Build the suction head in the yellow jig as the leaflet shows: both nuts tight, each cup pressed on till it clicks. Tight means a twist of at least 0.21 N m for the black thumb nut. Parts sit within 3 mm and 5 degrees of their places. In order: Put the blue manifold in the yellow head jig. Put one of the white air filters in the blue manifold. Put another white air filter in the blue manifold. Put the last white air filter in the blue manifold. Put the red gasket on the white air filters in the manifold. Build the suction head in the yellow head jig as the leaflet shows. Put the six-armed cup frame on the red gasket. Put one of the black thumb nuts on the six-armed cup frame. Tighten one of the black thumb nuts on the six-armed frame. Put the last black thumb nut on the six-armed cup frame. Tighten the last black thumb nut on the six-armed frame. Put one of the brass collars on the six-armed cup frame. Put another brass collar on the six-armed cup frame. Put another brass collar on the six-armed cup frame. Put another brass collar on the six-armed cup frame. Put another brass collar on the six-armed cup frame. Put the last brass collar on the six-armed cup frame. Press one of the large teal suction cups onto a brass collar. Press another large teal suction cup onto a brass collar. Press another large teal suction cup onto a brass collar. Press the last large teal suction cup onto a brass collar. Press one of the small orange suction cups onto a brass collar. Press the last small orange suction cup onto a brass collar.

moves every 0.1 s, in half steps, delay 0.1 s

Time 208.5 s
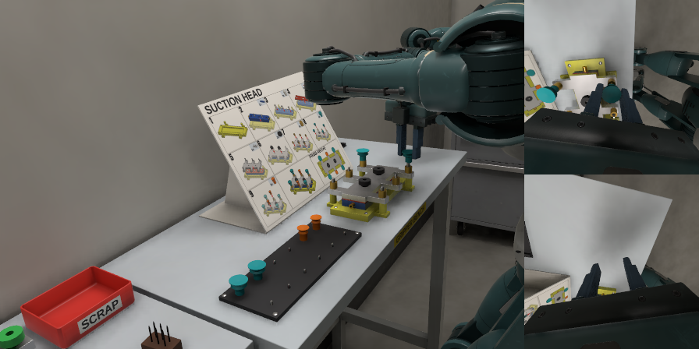C521 R593594564500600500598500480041e668542563 L577602514500600499561499421030e524542461

L500510500
L500510500
L500508500
L500508500
L500508500
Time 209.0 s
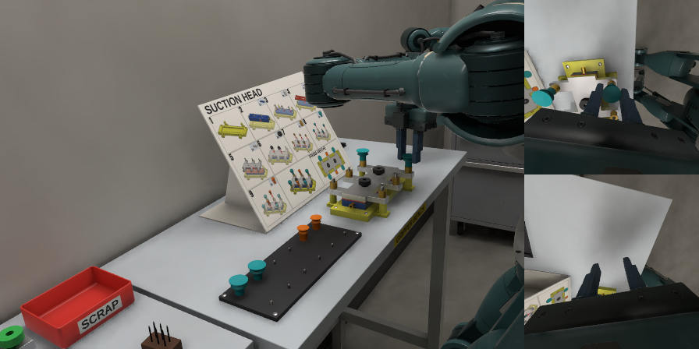C521 R593594564500600500598500480041e668542563 L577604514500600500561499421030e524543461

hold
hold
L500500500
hold
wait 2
L500500500500500500515
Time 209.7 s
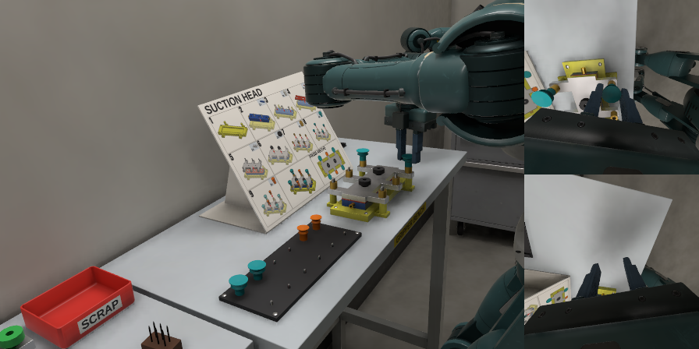C521 R593594564500600500598500480041e668542563 L577604514500600499561499421030e524543461

hold
hold
hold
L500496500
L497486497
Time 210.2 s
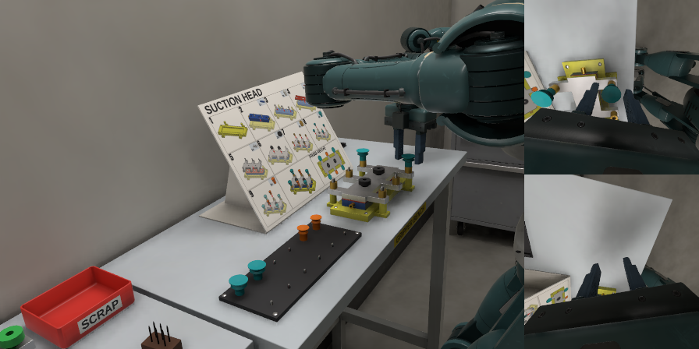C521 R593594564500600500598500480041e668542563 L577604514500600499561499421045e524543461

L487482488
L469488469
L448494451
L434498437
L428500431
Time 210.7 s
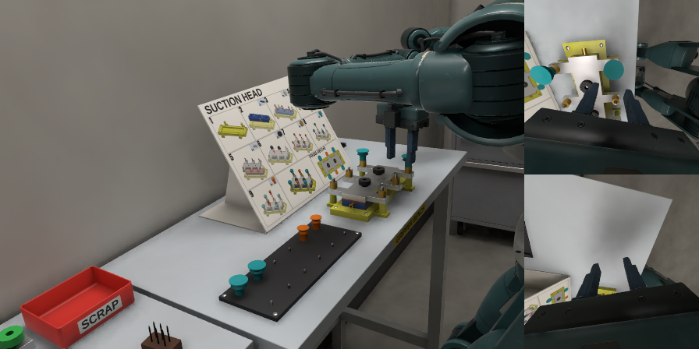C521 R593594564500600500598500480041e668542563 L568601506500600500561499421045e516542455

L425500427e434490418
L425500427
L425500427
L426500427
L427500429
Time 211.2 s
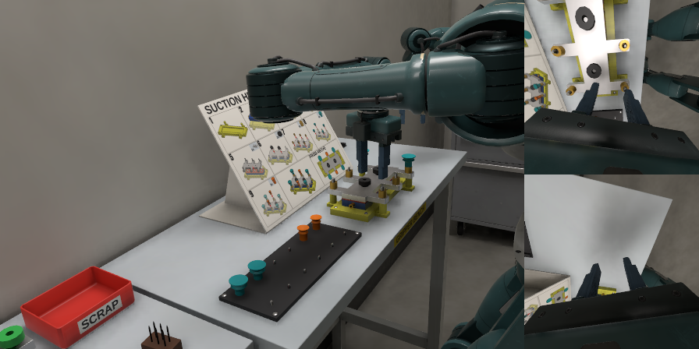C521 R593594564500600499598500480041e668542563 L548601486501600500561500421045e499541432

L425500429
L425500427
L426500427e487490394
L426500427e495488393
L425500429e503492392
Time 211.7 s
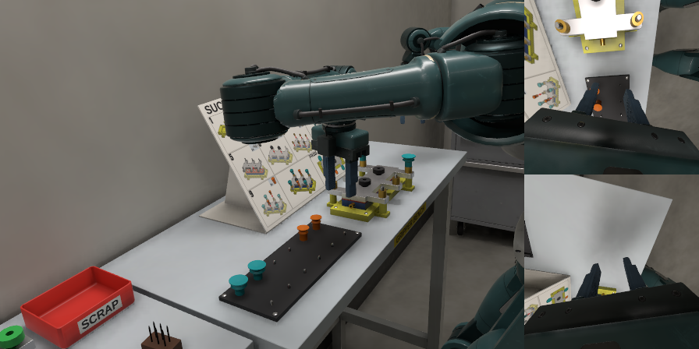C521 R593594564500600499598500480041e668542563 L527601465501600500561499421045e492539402

Re500502500 L425502429e511494396
L425506427
L427510429
L427512429
L427518429
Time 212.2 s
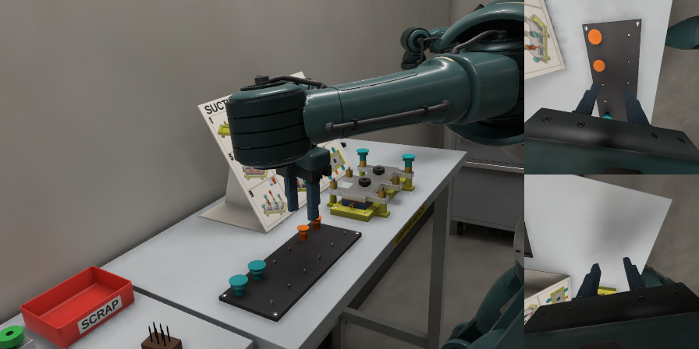C521 R593594564500600499598500480041e668542563 L509602447501600500561499420045e496538374

L428524431
L431530434
L441528443
L458522460
L475514477
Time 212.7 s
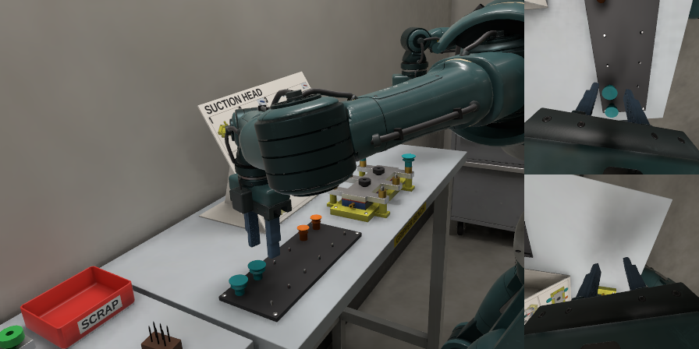C521 R593594564500600500598500480041e668542563 L489609427501600499561499421045e505539357

L490508489
L497502497
hold
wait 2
L501512502
L501526502
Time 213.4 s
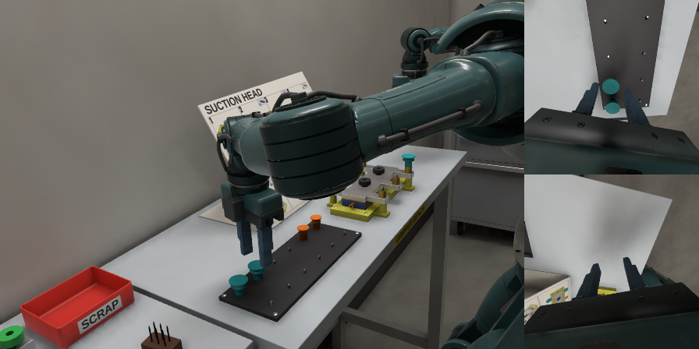C521 R593594564500600500598500480041e668542563 L487611425500600499561499421045e506539355

L501530502
L500528500
L500516500
hold
L500500500
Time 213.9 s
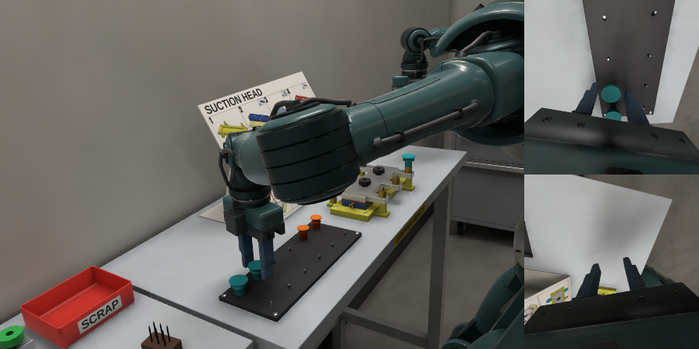C521 R593594564500600500598500480041e668542563 L487617426500600499561499421045e505541356

L500500500500500500482
hold
hold
hold
hold
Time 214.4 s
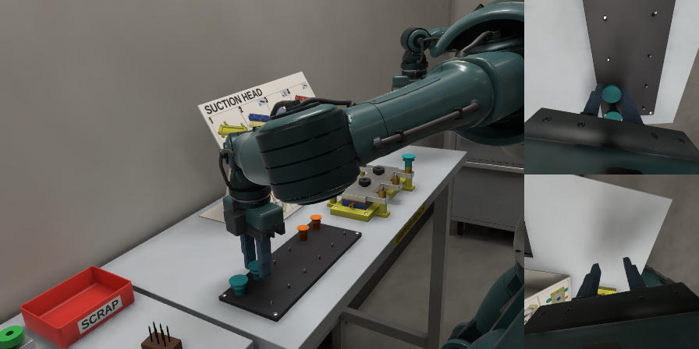C521 R593594564500600500598500480041e668542563 L487617426500600499561499421030e505541356

hold
L500484500500500500495
L500464500e502482493
L500434500
L503414503
L513418519
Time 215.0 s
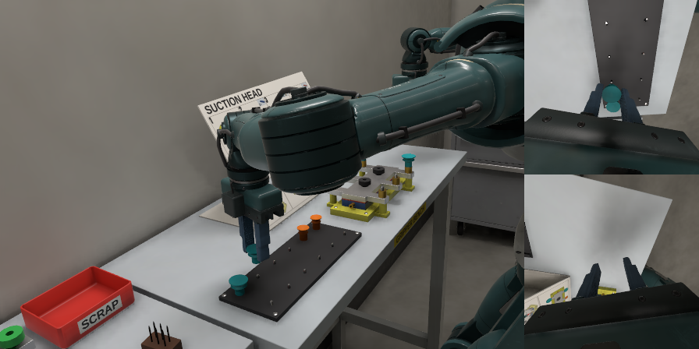C521 R593594564500600500598500480041e668543563 L487606426500600499561500421030e506538355

L523436539
L538464563
L549490582
L554500591
L554500591e466492589
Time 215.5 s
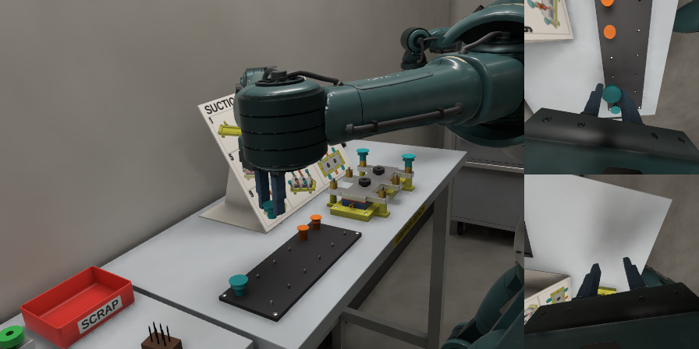C521 R593594564500600500598500480041e668543563 L496595442500600499561499421030e500536365

L554500591
L554500591
L555500593
L554500591
L554500589
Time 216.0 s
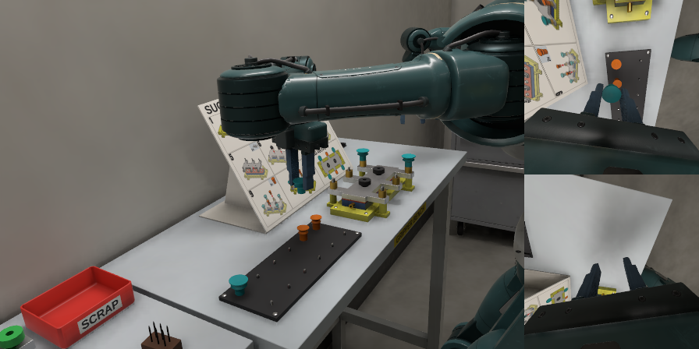C521 R593594564500600500598500480041e668542563 L511595467500600499561499421030e492535392

L554500591e508500604
L554500591e517496598
L553500587503498501500e522498596
L547504577e525504585
L537510561e524504566
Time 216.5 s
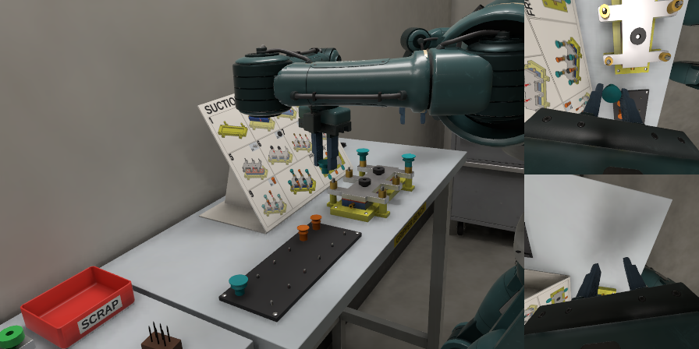C521 R593594564500600500598500480041e668542563 L526595492500600499561499421030e495535421

L521522535
L507528514
L499520503
L500506500
hold
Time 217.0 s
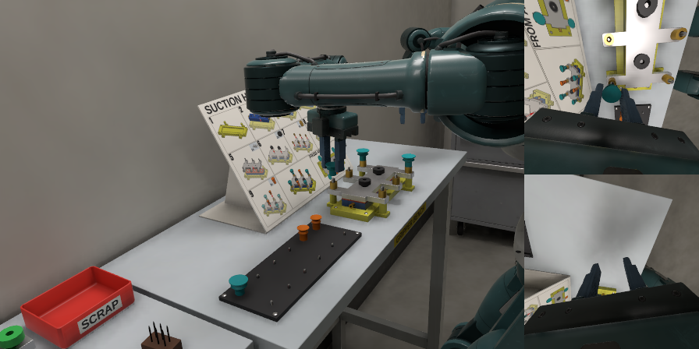C521 R593594564500600500598500480041e668542563 L530600499500600500562500421030e499538431

hold
L500500500500500500490
L500502500
L500506500
L500510500
L500510500
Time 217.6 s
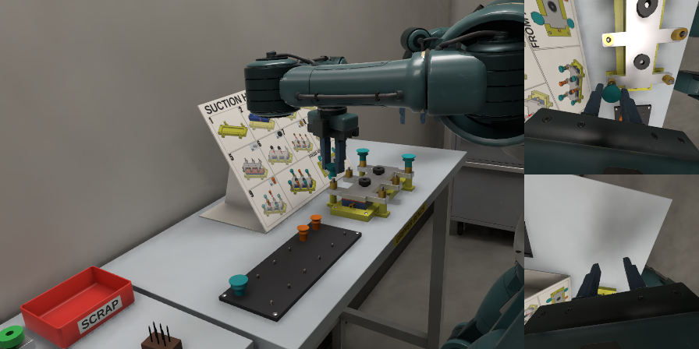C521 R593594564500600500598500480041e668542563 L530601499500600500562500421030e499538431

L500510500
L500510500
L502510499
L500514500499500498500
L500510500
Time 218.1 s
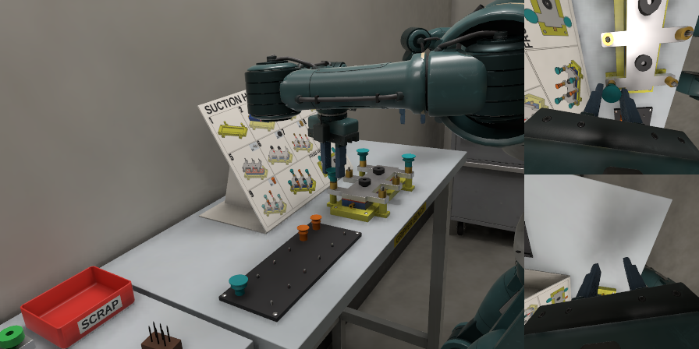C521 R593594564500600500598500480041e668542563 L530603498500600500562500421030e499540431

L500506500
L500506500
hold
hold
L500500500
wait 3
L500500500500500500515
